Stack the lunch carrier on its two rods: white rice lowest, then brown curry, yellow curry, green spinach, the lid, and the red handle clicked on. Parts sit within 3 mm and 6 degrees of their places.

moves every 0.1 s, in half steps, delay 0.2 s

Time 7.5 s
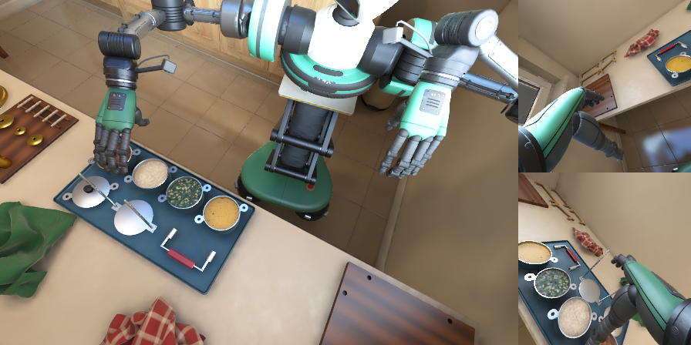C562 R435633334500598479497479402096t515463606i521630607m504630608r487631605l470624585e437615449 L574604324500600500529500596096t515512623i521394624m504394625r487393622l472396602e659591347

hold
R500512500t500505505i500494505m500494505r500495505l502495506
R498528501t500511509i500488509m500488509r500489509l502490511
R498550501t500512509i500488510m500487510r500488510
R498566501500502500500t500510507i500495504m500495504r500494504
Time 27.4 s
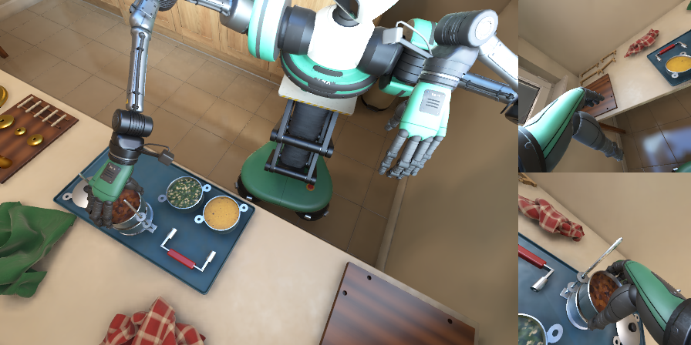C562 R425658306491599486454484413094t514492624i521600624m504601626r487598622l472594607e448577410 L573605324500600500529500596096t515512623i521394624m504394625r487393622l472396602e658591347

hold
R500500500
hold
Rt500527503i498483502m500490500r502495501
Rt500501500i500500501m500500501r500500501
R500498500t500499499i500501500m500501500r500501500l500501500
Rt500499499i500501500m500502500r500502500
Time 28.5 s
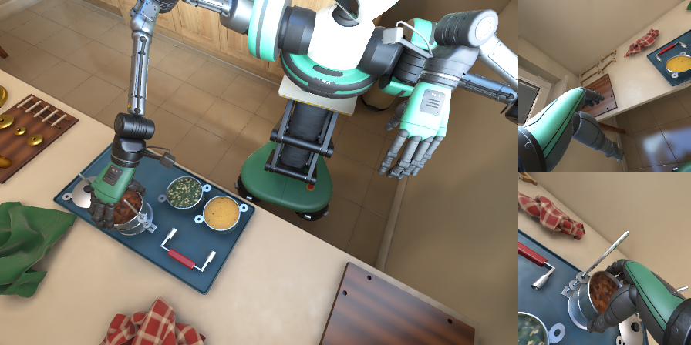C562 R425659306491599486454484413096t515489622i521603624m504604626r486601622l472594607e448578410 L574605324500600500529500596096t515512623i521394624m504394625r487393622l472396602e659591347

R500444500t499490495i500511494r501512495l500512493e491498526
R498416501t501497498i500503497l500513491e498484528
R500398503t504501501
R501386502l500504497
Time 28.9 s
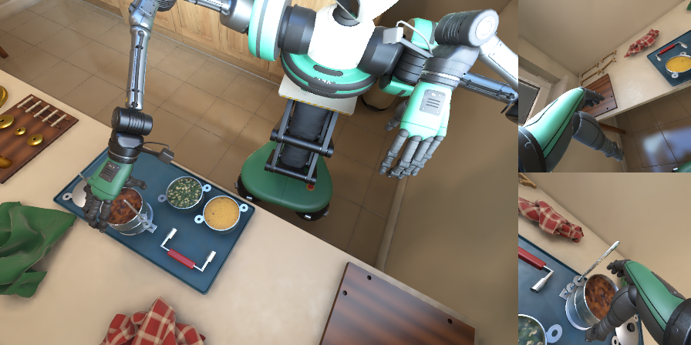C562 R425651306491599486454483413096t514477616i521617618m504615620r487615617l472606601e447576414 L573605324500600500529500596096t515512623i521394624m504394625r487393622l472396602e659591347

R507388503500498500500l499502498
R517388500500496500500t498500500
R543414501500488500500
R580456504498478501500
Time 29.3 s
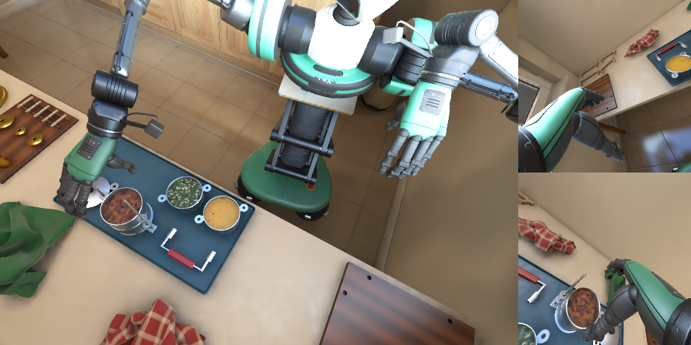C562 R425627307491599486455483413096t518479618i521616618m504616620r487616616l472611597e449571419 L574604324500600500529500596096t515512623i521394624m504394625r487393622l472396602e659591347

R602492505498472501500
R610512505499470498500
R610524505499470498500
R608532506499468498500
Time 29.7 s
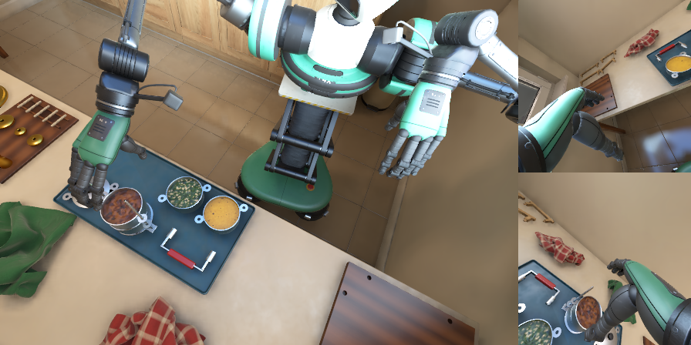C562 R443619307493598483470482406096t516479618i521616618m504616620r487616616l472610598e449569422 L574604324500600500529500596096t515512623i521394624m504394625r487393622l472396602e659591347

R605538506499468498500
R600548505499466498500
R590564505499466498500
R580578504498464497500
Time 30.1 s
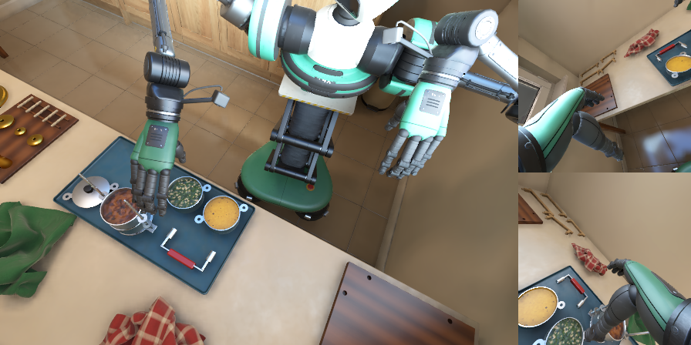C562 R466626308497598481492481402096t516479618i521616618m504616620r487616616l472610598e449569421 L574604324500600500529500596096t515512623i521394624m504394625r487393622l472396602e659591347

R564590503498466497500
R548596502497468500500
R534586503497472500500
R521562502499480498500
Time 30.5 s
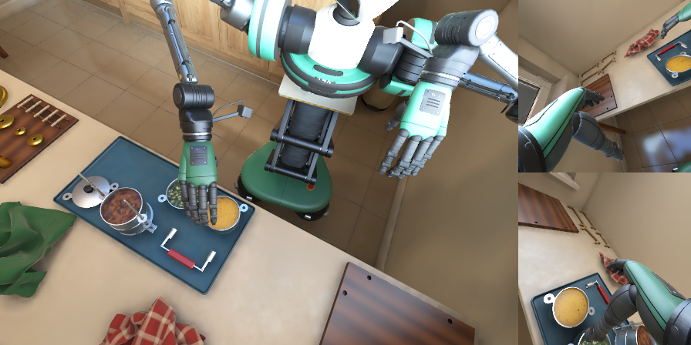C562 R482644308503598480517480403096t516479618i521616618m504616620r487616616l472610598e448574415 L574604324500600500529500596096t515512623i521394624m504394625r487393622l472396602e659591347

R510536500499490498500
hold
R500502500
hold
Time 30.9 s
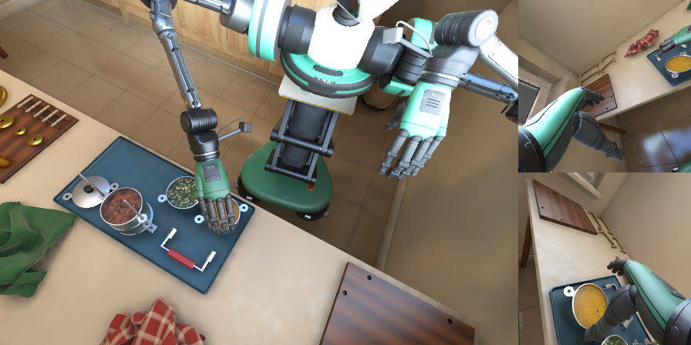C562 R486655308506598480529479407096t516479618i521616618m504616620r487616616l472610598e447578411 L573604324500600500529500596096t515512623i521394624m504394625r487393622l472396602e659591347

hold
hold
hold
R500500500
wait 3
R500514500
R502530499
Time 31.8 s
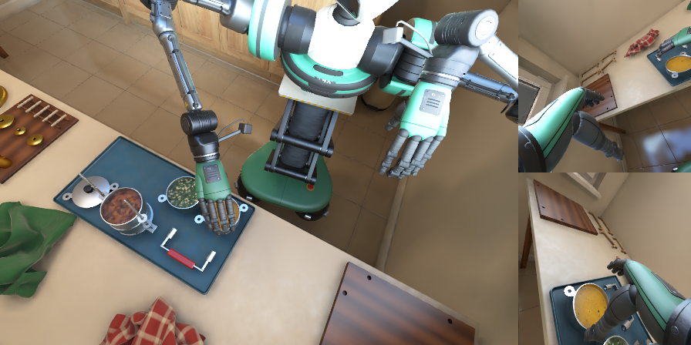C562 R486656308506598480529479407096t516479618i521616618m504616620r487616616l472610598e447578411 L574604324500600500529500596096t515512623i521394624m504394625r487393622l472396602e659591347

R500548497502500499500
R499556498
R500550500
R500536500t500502501i500498502m500497502r500496502l500493505
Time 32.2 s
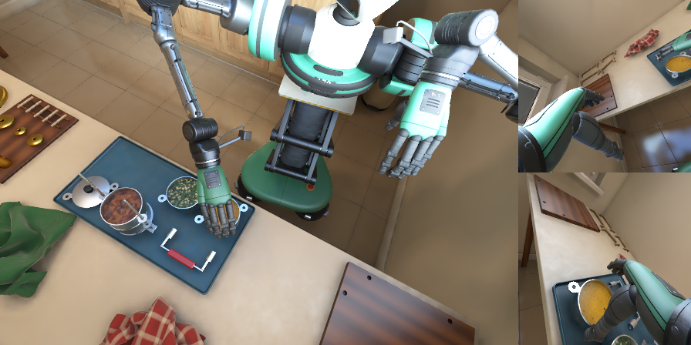C562 R486665308506598481529480406096t516479618i521616618m504616620r487616616l472610598e447582407 L574604324500600500529500596096t515512623i521394624m504394625r487393622l472396602e659591347

R500520500t500508505i500492505m500492505r500491505l500488507
R498510501t500511506i500488507m500488505r500487505l500487507
Rt500512505i500486505m500488503r500488503
Rt500499499i500488503m500489501r500490501l500498501
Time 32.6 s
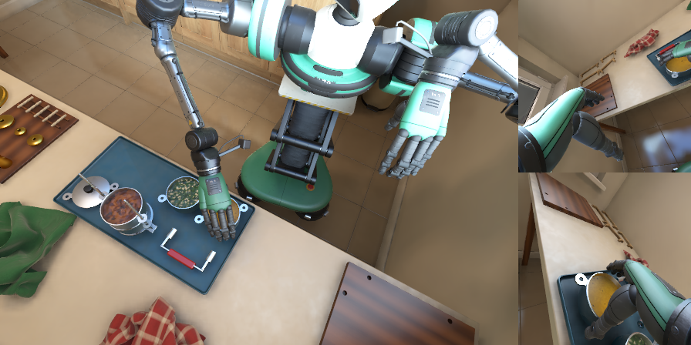C562 R486671308506598481529480406096t515484622i521609623m504608624r487608621l472599605e445587406 L574604324500600500529500596096t515512623i521394624m504394625r487393622l472396602e659591347

Rt500498498i500503499m500499500r500497500l500502499
Rt500521504i499496501m500496501l500504499
Rt500543505i499485503m500491501
Rt502558500i499473504m500485500r500499500l500501500
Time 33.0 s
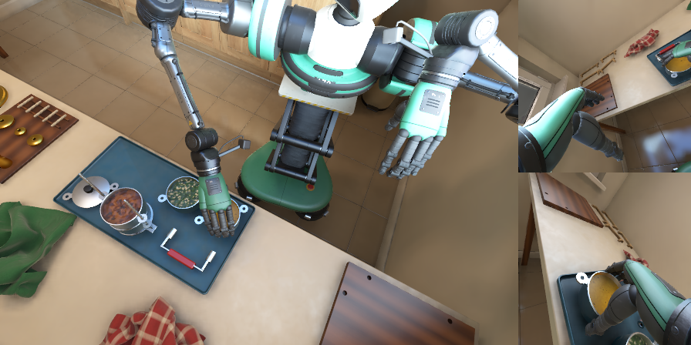C562 R486671308506598481529480406096t516488622i521604624m504602625r487600621l472599605e445587406 L574605324500600500529500596096t515512623i521394624m504394625r487393622l472396602e659591347

R502496499t502553499i499473504m501482500r500490501
R502484499t502551498i499472504m501480500
R500468500i499470504m501479500r501489502
R500442500498502501500t500550498
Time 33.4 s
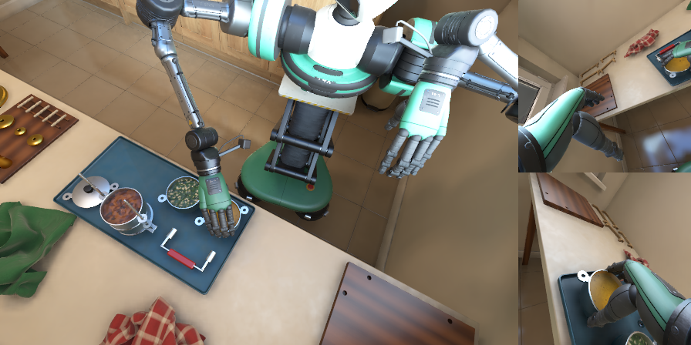C562 R486670308506598481529480406095t517495625i521605624m503604625r487601621l472600605e446586406 L573605324500600500529500596096t515512623i521394624m504394625r487393622l472396602e659591347

R501420502498504501500e509458523
R501404502500512500500e502468533
R501398502500518500500
R500394500500522500500t498549498r501491501
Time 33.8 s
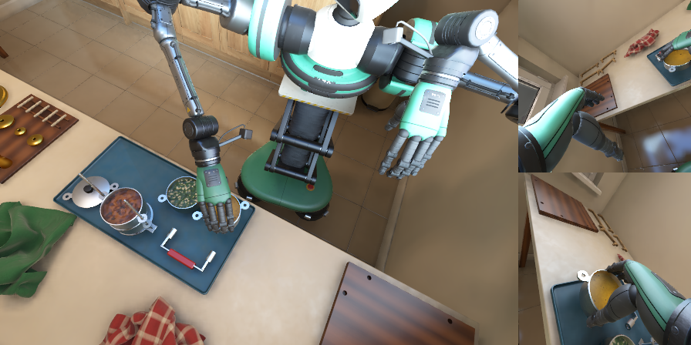C562 R486655308505598480525479405095t517495625i521605624m503604625r487601622l472600605e447578411 L574604324500600500529500596096t515512623i521394624m504394625r487393622l472396602e659591347

R498394501500522500500
R486396501500524500500
R468402501500528500500
R443420499500530500500
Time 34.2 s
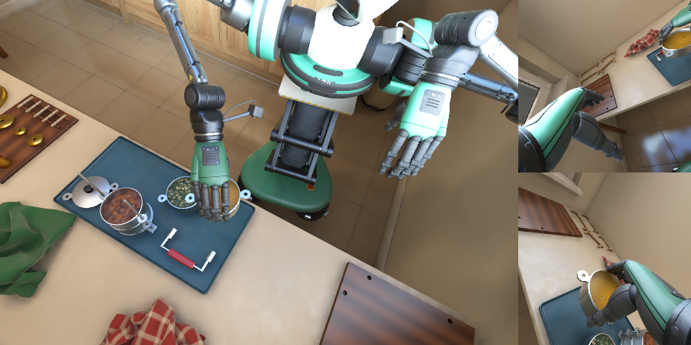C562 R485632308502598479508479403095t516495625i522605624m503604625r487601622l472600605e449571417 L574604324500600500529500596096t515512623i521394624m504394625r487393622l472396602e659591347

R422438497501530502500
R406458496501530502500
R400474495498528501500t497549498m502479500r502490501
R397488498498524501500
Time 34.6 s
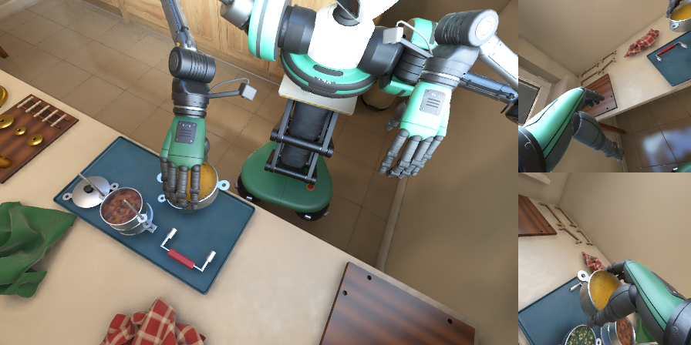C562 R469619308497598480486480403095t516495625i522605624m503604625r487601622l472600605e450568422 L574604324500600500529500596096t515512623i521394624m504394625r487393622l472396602e659591347

R397494498498524501500
R397498498500524500500
R399498496501522502500
R400498495501522502500t500548499i498470504
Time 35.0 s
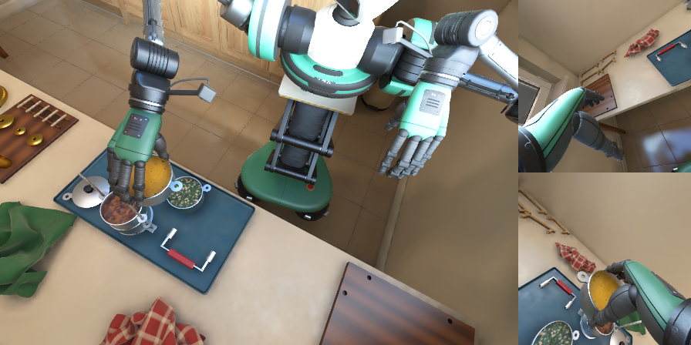C562 R447618307494598480469479407095t514494625i522604624m504604625r488602621l472600605e448570424 L573604324500600500529500596096t515512623i521394624m504394625r487393622l472396602e659591347

R409498497498520501500
R430498499498516501500
R456498500498510501500
R480496500
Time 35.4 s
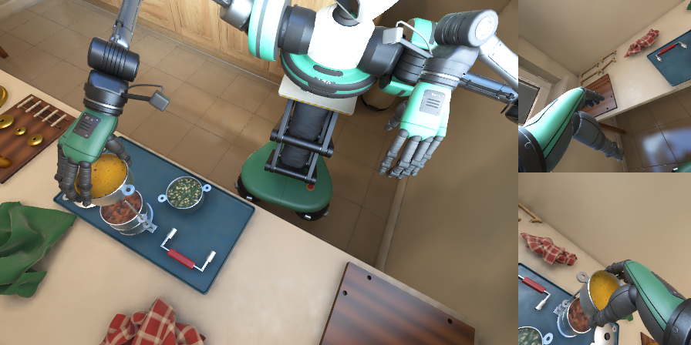C562 R427618306491598481456479413095t514494625i522604624m504604625r488602621l472600605e447572422 L573604324500600500529500596096t515512623i521394624m504394625r487393622l472396602e659591347

hold
R503498500501500502500
hold
R501500502t501548499i497469504r500489502
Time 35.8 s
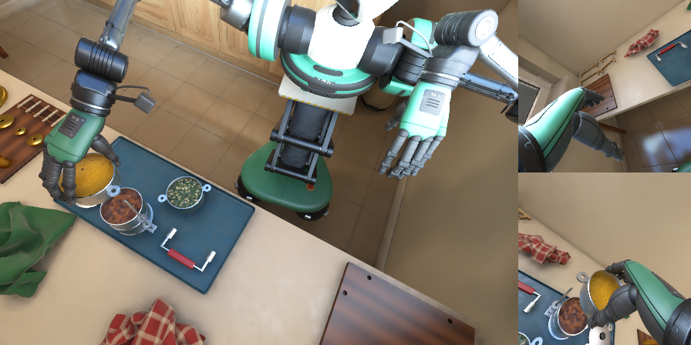C562 R425618306490598481455479413095t514494625i522604625m504604625r488601621l472600605e447573421 L573604324500600500529500596096t515512623i521394624m504394625r487393622l472396602e659591347

R501512502500500497500
R502528503501500494500
R502542503502500496500
R500546503502500496500
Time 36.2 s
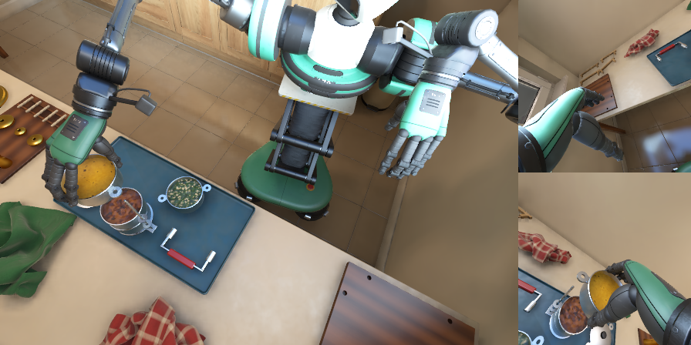C562 R425621307492598482454480413095t515494625i521604624m504603625r487601622l472600605e447574421 L574604324500600500529500596096t515512623i521394624m504394625r487393622l472396602e659591347

R501538502
R501528502
R501522502
R501526502
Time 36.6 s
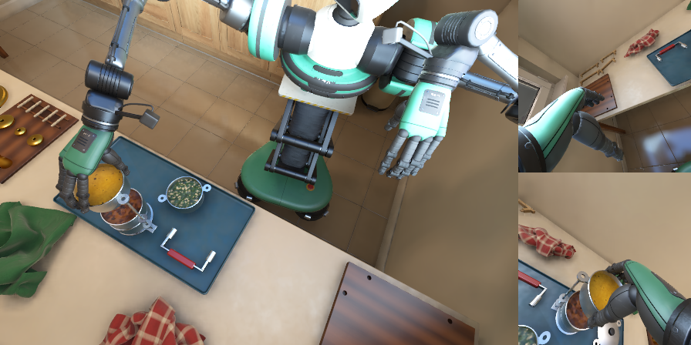C562 R425630307494598483454482413095t515494625i521604624m504603625r487601622l472600605e446576420 L573605324500600500529500596096t515512623i521394624m504394625r487393622l472396602e659591347

R500544500t500547499m501479500r502491501
R500562500
R500566500
R500554500
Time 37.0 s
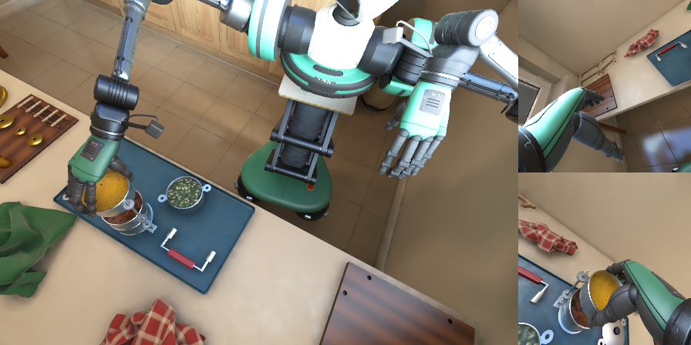C562 R425640307494598483454482413095t515494625i521604625m503603625r487601622l472600605e445578419 L574604324500600500529500596096t515512623i521394624m504394625r487393622l472396602e659591347

R501534502
R501518502
R501508502
hold
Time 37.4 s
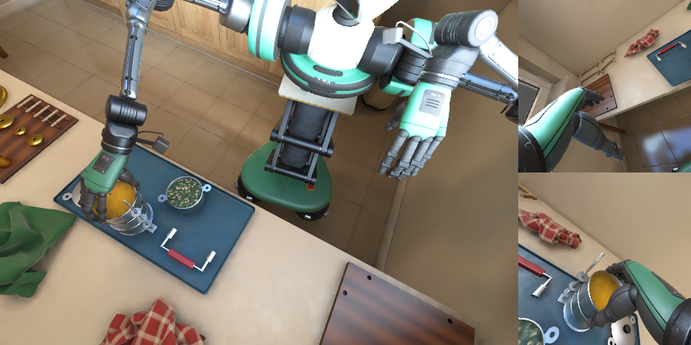C562 R425649307494598483454482413095t515494625i521604625m503603625r487600622l472600605e444580417 L573604324500600500529500596096t515512623i521394624m504394625r487393622l472396602e659591347

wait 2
Rt499523503i499484504m501489501r500495501
R500500500t500501500i500499500m500500501r500500501
Rt500499500i500501500m500501500r500501500l500501500
Rt500499500m500501500r500501500l500502499
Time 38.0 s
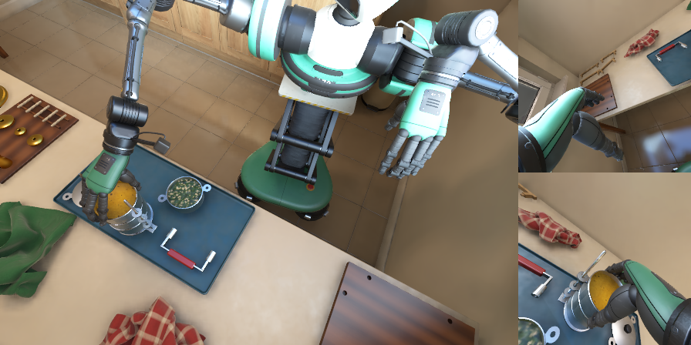C562 R425649307494598483454482413096t515493624i521606624m503604626r487601622l472600605e444580417 L574604324500600500529500596096t515512623i521394624m504394625r487393622l472396602e659591347

Rt500499500i500501500m500502500r500502500
R501496502i500501500m500502499r500502500l500503498
R500484500t500492496i500505497m500508495r501509497l500507495
R500466500t500487492i500512492m501511493r501512494l500512492
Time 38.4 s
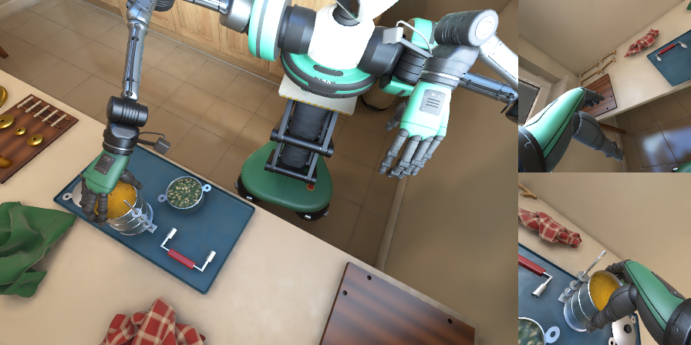C562 R425649307494598483454482413096t515489623i521609623m503607625r487604622l472601604e444580417 L574604324500600500529500596096t515512623i521394624m504394625r487393622l472396602e659591347

R500438500i500508494m501509495
R501414502t500495497i500503498m501503499
R502398503t501500500
R509398506500498500500t501501501
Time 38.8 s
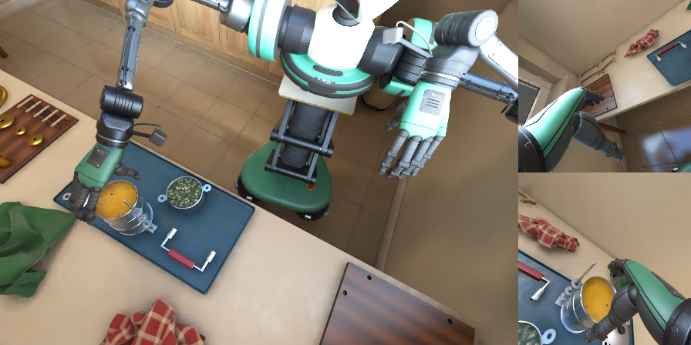C562 R425637307494598483454482413096t515477616i521617617m504617619r488616616l472612597e445577419 L574604324500600500529500596096t515512623i521394624m504394625r487393622l472396602e659591347

R534416517500488500500
R563442529501478502500i500499500
R581470540500470503500t499500500
R588494543498466501500
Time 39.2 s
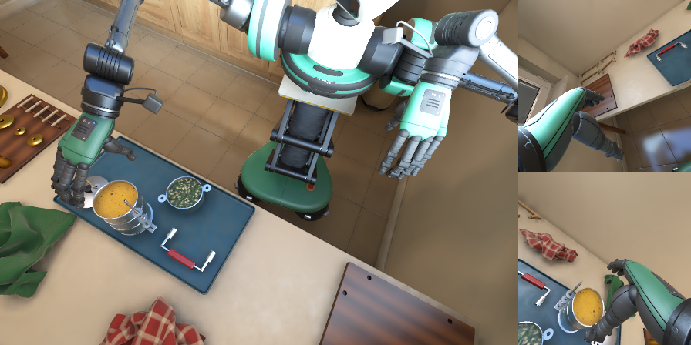C562 R432620310495598482461482410096t516478617i521616618m504616620r488616616l472613596e446574426 L574605324500600500529500596096t515512623i521394624m504394625r487393622l472396602e659591347

R582518542500466500500
R572536535500466500500
R557554528500464500500
R542570521500464500500
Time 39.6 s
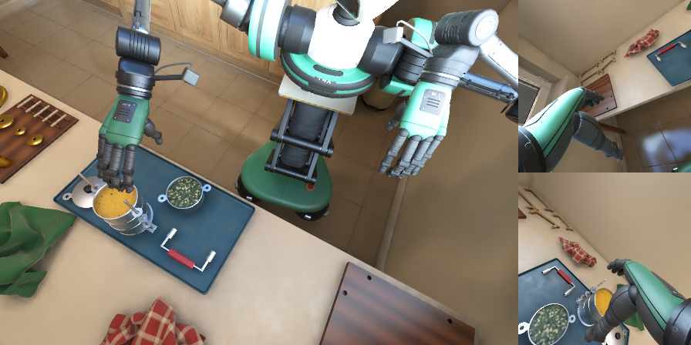C562 R450622318498598480485480403096t515478618i521615618m504616620r488616616l472613596e442580435 L574604324500600500529500596096t515512623i521394624m504394625r487393622l472396602e659591347

R531586515498464501500
R521598509498466501500
R513600508500468500500
R511594505500470500500
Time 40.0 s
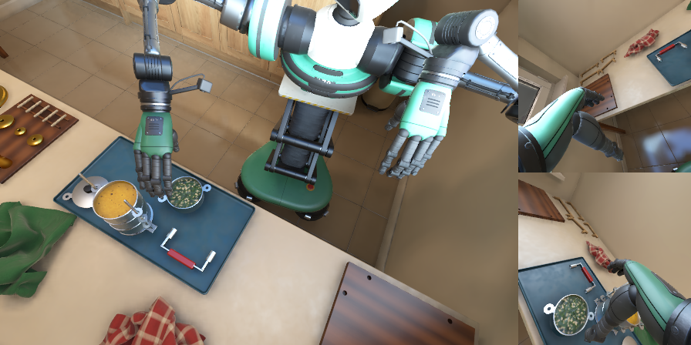C562 R458639321502598480511480403096t515478618i521615618m504616620r488616616l472613596e439589437 L574604324500600500529500596096t515512623i521394624m504394625r487393622l472396602e659591347

R507570503498476501500
R504544502498484501500
R501520502
hold
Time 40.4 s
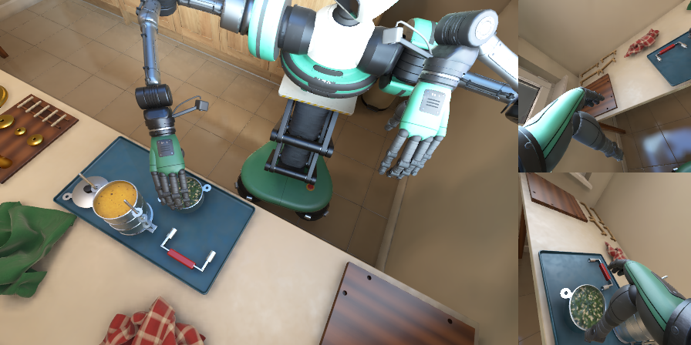C562 R459655322505598480528479406096t515478618i521615618m504616620r488616616l472613596e437594435 L574604324500600500529500596096t515512623i521394624m504394625r487393622l472396602e659591347

hold
hold
R503514500
R503530500500500497500
R503548500
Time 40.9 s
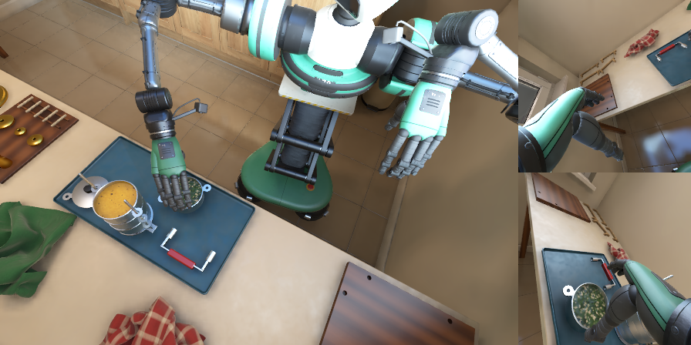C562 R459656322505598480529479406096t515478618i521615618m504616620r488616616l472613596e437594434 L574604324500600500529500596096t515512623i521394624m504394625r487393622l472396602e659591347

R502558499
R503552500
R501538502t500502501i500499501m500496502r500498502l500497502
R500522500t500508505i500493505m500491505r500492505l500492506
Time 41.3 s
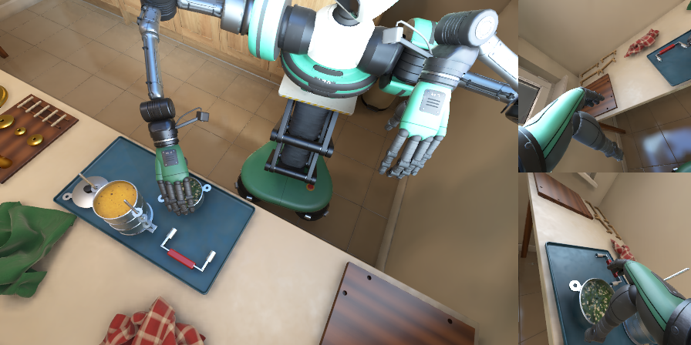C562 R460667322506598480528479406096t515478618i521615618m504616620r488616616l472613596e437596431 L574604324500600500529500596096t515512623i521394624m504394625r487393622l472396602e659591347

R500510500t500511506i500490506m500487505r500488505l500490507
Rt500510505i500487506m500488503r500487503l500491506
Rt500500499i500486503m500489501r500489501l500490505
Rt500499499i500496501m499500500r500495501l500497502
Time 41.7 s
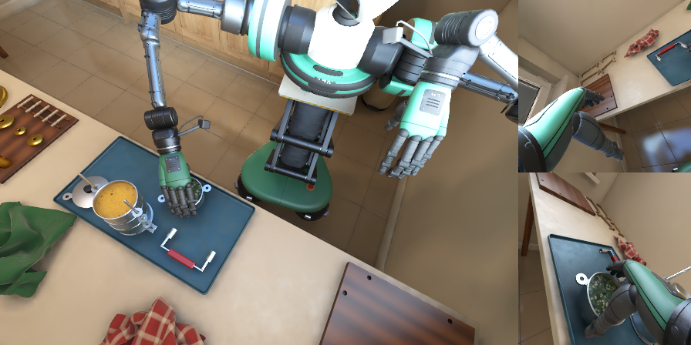C562 R460671322506598480528479406096t515485622i521608623m504605625r488606621l472604602e437596430 L574604324500600500529500596096t515512623i521394624m504394625r487393622l472396602e659591347

Rt500522505i499494502m500497501
Rt501546505i499488503m500492501
Rt502556500i499473503m500485500
R500498500t501550499i499467504m500482500r500492501
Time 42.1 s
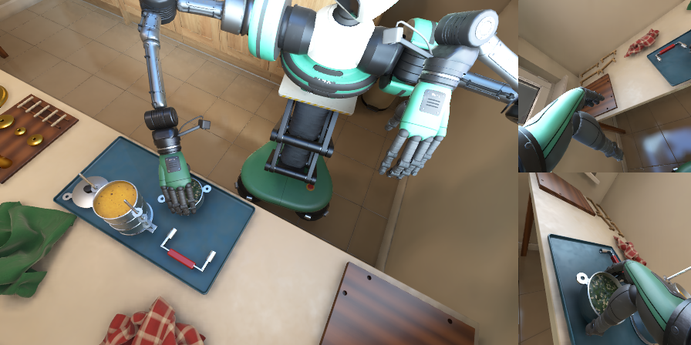C562 R460671322506598480528479406096t515491624i521604625m504602626r488600622l472600605e437596430 L574604324500600500529500596096t515512623i521394624m504394625r487393622l472396602e659591347

R500484500t501551498i499464504m501479499l500498501
R500466500m501478499
R500440500498502501500r501491501
R501418502498506501500
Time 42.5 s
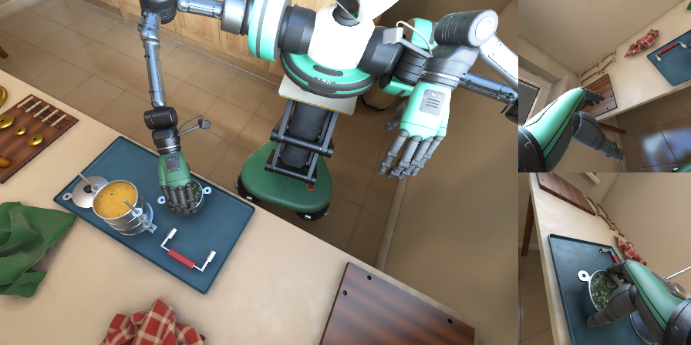C562 R460669322506598480528479406095t516494625i521605624m503604625r487601622l472599605e437596431 L573605324500600500529500596096t515512623i521394624m504394625r487393622l472396602e659591347

R501400502500516500500
R501394502500524500500t500551498
R500392500501528502500
R499392498501530502500e510468510
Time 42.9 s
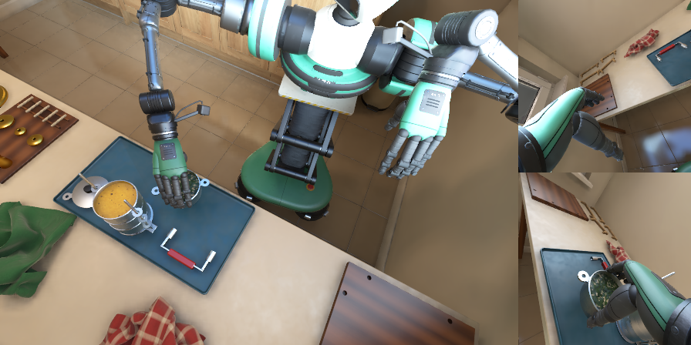C562 R460651322505598480521479404095t516494625i521604625m503603625r488601622l472598606e438591437 L573604324500600500529500596096t515512623i521394624m504394625r487393622l472396602e659591347

R488398494500534500500t499550498r501491501e512464503
R473408487500536500500
R454424477500536500500
R439444470500534500500
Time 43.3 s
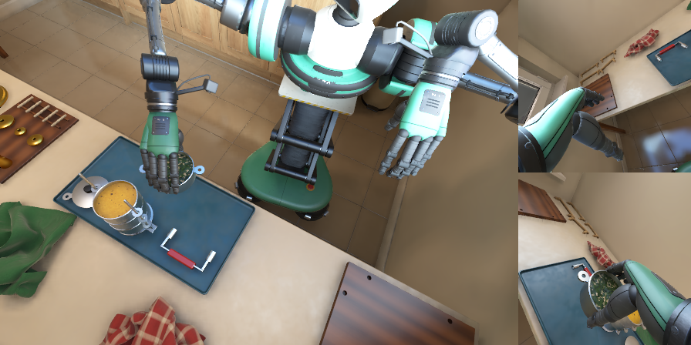C562 R458630321500598479498479402095t516494625i521604625m503603625r488601622l472598606e441583437 L574605324500600500529500596096t515512623i521394624m504394625r487393622l472396602e658591347

R424462463498534501500
R415474458498534501500t499550499i499465504m502479500r501490501
R411488455500532500500
R415496458501528502500
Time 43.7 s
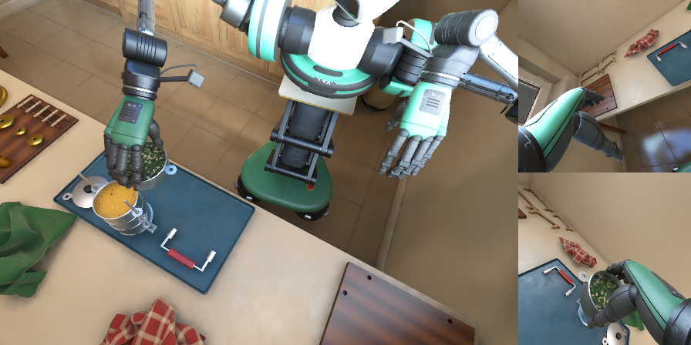C562 R443619315494598480472479406095t515494625i521604625m503603625r488601622l472598606e445575430 L574604324500600500529500596096t515512623i521394624m504394625r487393622l472396602e658591347

R436500470500522503500
R459498480498514501500t500549499i498465503
R480498492
hold
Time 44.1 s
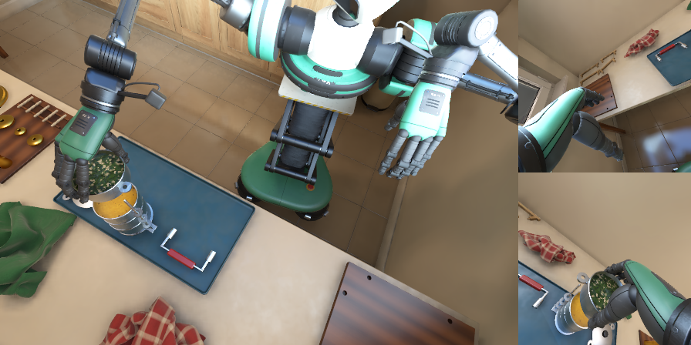C562 R427618307491598482455480413095t514493624i522603625m504603626r488600622l472598606e447572421 L573605324500600500529500596096t515512623i521394624m504394625r487393622l472396602e658591347

hold
hold
hold
Rt502550500r500490501
R500506500
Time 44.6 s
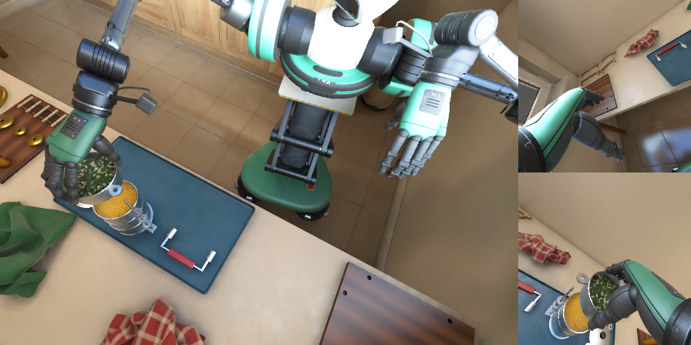C562 R425618306490598482454479414095t513492624i522602625m504602626r488600622l472598606e447572421 L573604324500600500529500596096t515512623i521394624m504394625r487393622l472396602e658591347

R500520500499500496500
R498534501
R498544501499500496500
R501542502t503549500
R501532502499500498500
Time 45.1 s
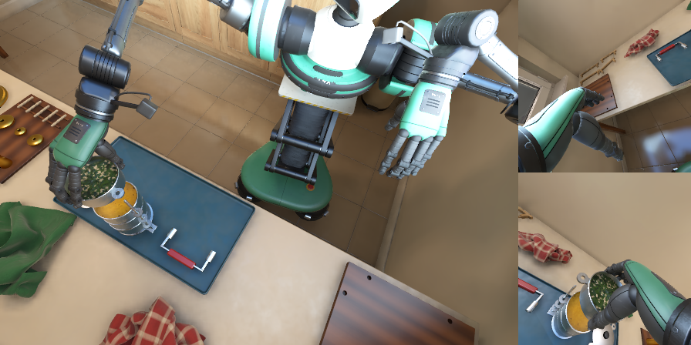C562 R425624306492598481454480414095t514492624i522602625m504602626r488599622l472598606e446575421 L573604324500600500529500596096t515512623i521394624m504394625r487393622l472396602e658591347

R501524502
R501520502
R500524500
R500532500
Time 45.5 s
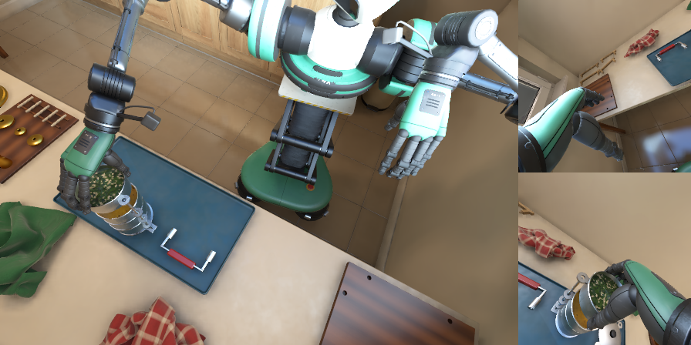C562 R425631306494598481454480414095t515492624i522602625m504601626r488599622l472598606e445576420 L574604324500600500529500596096t515512623i521394624m504394625r487393622l472396602e658591347

R501532502
R501524502
R501512502
hold
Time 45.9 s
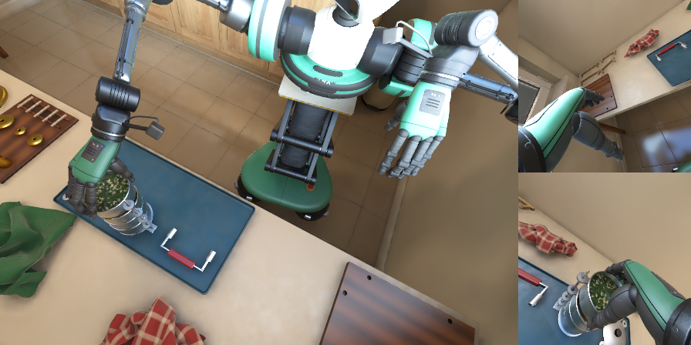C562 R425638306494598481454480414095t515492624i522602625m504601626r488599622l472598606e445578419 L573605324500600500529500596096t515512623i521394624m504394625r487393622l472396602e658591347

hold
hold
hold
Rt501548500i497466503
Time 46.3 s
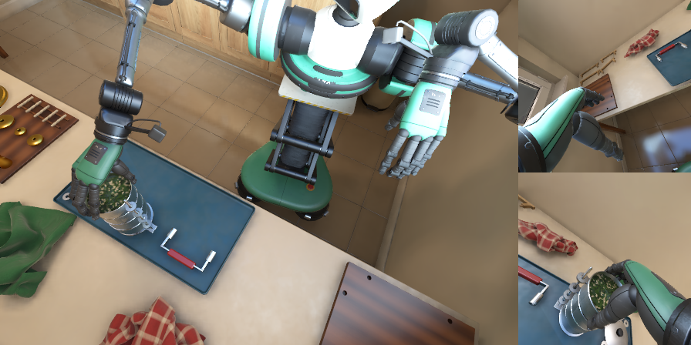C562 R425639306493598481454480414095t515492624i522602625m504601626r488599622l472598606e445578419 L574604324500600500529500596096t515512623i521394624m504394625r487393622l472396602e658591347

R500500500t500524503i498483503m501490500r500495501
Rt501500500i501500500m500500501r501500500
R500498500t500499500i501500500m500501500r500501500l500501500
Rt500499500i500501500m500502500r500502500l500502499
Ri500501500m500502500r500502500l500502499
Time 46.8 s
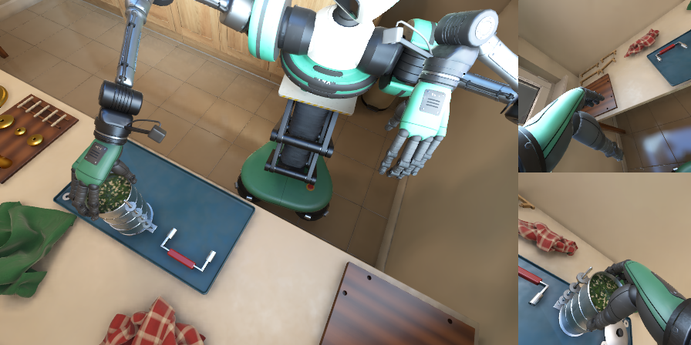C562 R425639306494598481454480414096t516488623i522604625m504603626r488600622l472598606e445578419 L574604324500600500529500596096t515512623i521394624m504394625r487393622l472396602e658591347

Rt500501501i500501500m500502500r500503500l500503498
R500490503t500494497i500507497m500509496r500511497l500508495
R500476503t499488493i499512492m500512493r500514494l500512492
R500450500t499488492i499510493r500511495l499513492
R498422501t499495496i499504496m501504497l499509494
